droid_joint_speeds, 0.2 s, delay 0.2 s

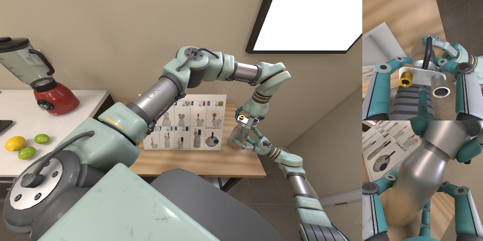R joints 37 16 -32 57 -77 74 154, 593 -10 898, 19 98 1, 98 -19 -1, 64, tips 0 -61 146, 19 22 143, -19 23 142. L joints 100 4 -107 66 -103 95 -22, 573 -9 988, 0 -1 -100, 61 -79 0, 52, tips 0 34 146, 29 -18 146, -29 -16 146. Torso joints 389. Base. Head 33 47. Camera 94 42 1424, 57 37 -73, 54 -84 0

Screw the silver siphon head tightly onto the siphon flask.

[0.00, 0.00, 0.00, 0.00, 0.00, 0.00, 0.00, 0.65, 0.000, 0.000, 0.000, 0.000, 0.000, 0.000, 0.000, 0.000, 0.000, 0.04, -0.02, -0.11, -0.02, 0.12, -0.08, -2.18, 0.74, 0.000, 0.000, 0.000, 0.006, 0.007, 0.000, 0.000, 0.000, 0.000, 0.000, 0.000, 0.000, 0.00, 0.00, 0.00]
